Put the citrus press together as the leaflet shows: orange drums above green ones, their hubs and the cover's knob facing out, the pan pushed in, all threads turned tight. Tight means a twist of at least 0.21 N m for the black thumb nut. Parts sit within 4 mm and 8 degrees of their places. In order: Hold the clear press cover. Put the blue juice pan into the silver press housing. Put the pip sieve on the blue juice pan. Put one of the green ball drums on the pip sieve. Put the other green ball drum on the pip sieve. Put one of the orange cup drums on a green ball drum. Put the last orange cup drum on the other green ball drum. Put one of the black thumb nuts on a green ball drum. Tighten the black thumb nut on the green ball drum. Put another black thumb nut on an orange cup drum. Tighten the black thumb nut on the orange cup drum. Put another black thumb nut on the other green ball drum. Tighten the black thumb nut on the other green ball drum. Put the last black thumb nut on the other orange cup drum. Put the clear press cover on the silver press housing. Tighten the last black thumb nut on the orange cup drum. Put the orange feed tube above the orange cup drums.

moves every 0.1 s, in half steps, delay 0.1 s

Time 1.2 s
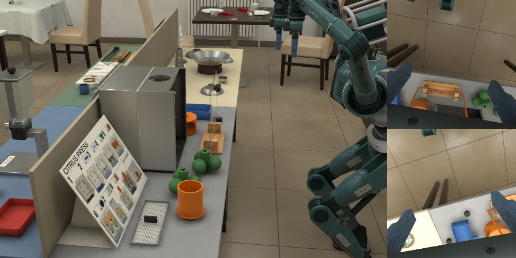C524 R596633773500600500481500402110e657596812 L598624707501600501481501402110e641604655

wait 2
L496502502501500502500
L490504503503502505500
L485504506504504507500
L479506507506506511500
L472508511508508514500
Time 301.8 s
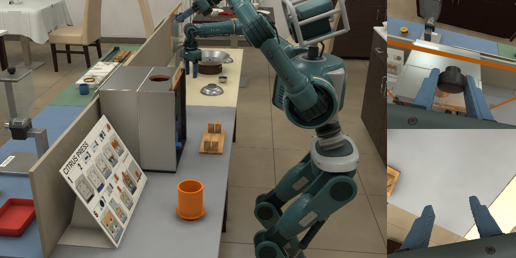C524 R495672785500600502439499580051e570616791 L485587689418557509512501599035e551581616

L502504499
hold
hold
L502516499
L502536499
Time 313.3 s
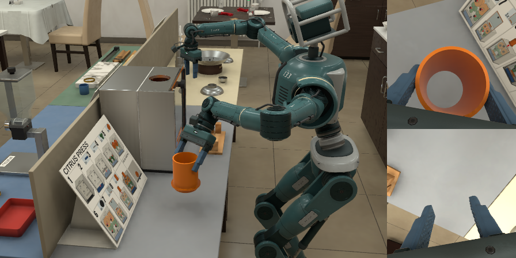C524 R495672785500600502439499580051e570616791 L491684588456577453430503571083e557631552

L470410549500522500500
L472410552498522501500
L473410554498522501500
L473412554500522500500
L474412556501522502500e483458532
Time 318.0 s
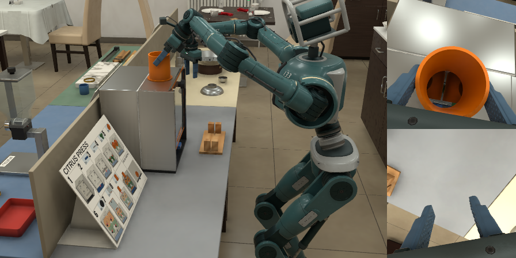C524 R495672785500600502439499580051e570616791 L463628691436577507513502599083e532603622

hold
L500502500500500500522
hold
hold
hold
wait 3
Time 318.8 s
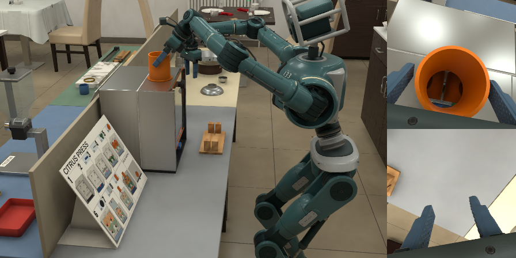C524 R495672785500600502439499580051e570616791 L463628691437577507513502599105e531603622

hold
L503496501
L517480498
L535458497
L553436493
L561430491
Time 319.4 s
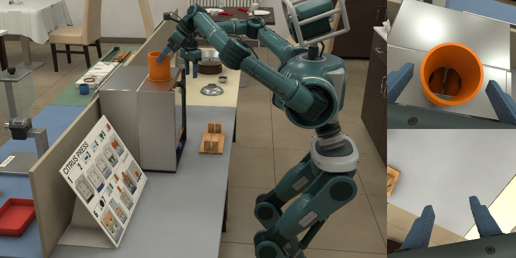C524 R495672785500600502439499580051e570616791 L468622691436577507513502599105e533600621

L563440490
L558458493
L549480494
L540498494
L537508496
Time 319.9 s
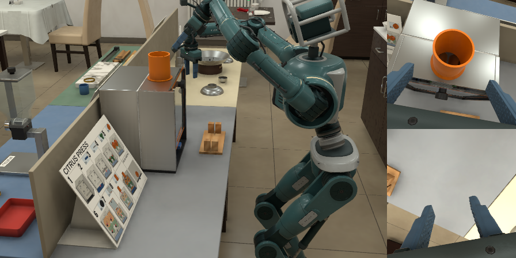C524 R495672785500600502439499580051e570616791 L484610689436577507513502599105e539592617

L532508496
L520504498
hold
hold
hold
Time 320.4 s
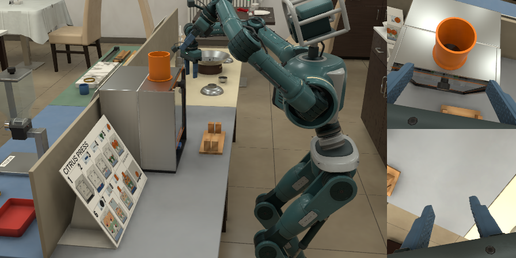C524 R495672785500600502439499580051e570616791 L489611688436577507513502599105e540591614

hold
hold
hold
hold
hold
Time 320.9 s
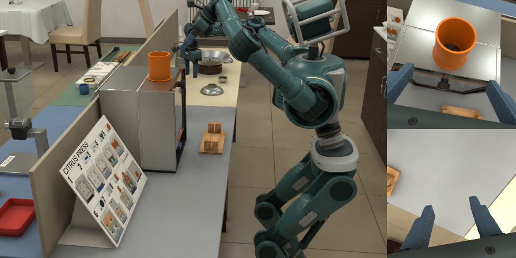C524 R495672785500600502439499580051e570616791 L489611688437577507513502599105e540591614

hold
hold
hold
hold
hold
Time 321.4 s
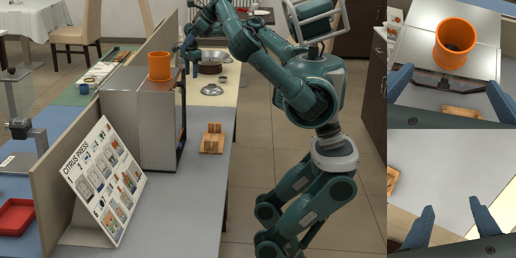C524 R495672785500600502439499580051e570616791 L489611688437577507513502599105e540591614

done
